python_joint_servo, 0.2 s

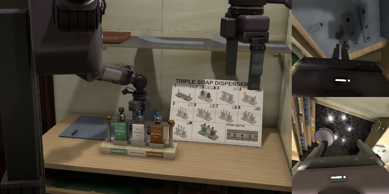R joints 0 135 -5 104 -72 42 109, 389 -469 539, 0 0 -100, 0 -100 0, 110. L joints 3 27 43 55 -49 -65 -50, 344 593 65, 4 2 -100, 76 64 5, 6. Torso joints 927. Base. Camera 80 -1221 721, 15 95 -28, 99 -15 1
right.servo_j([0.004, 2.352, -0.094, 1.820, -1.251, 0.731, 1.901])
right.gripper.move(0.110)
left.servo_j([0.046, 0.464, 0.757, 0.963, -0.856, -1.141, -0.871])
left.gripper.move(0.006)
torso.move(0.927)
base.move(0.000, 0.000, 0.000)

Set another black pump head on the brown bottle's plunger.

right.servo_j([0.000, 2.352, -0.092, 1.818, -1.250, 0.731, 1.902])
left.servo_j([0.058, 0.471, 0.752, 0.942, -0.849, -1.157, -0.866])
left.gripper.move(0.039)
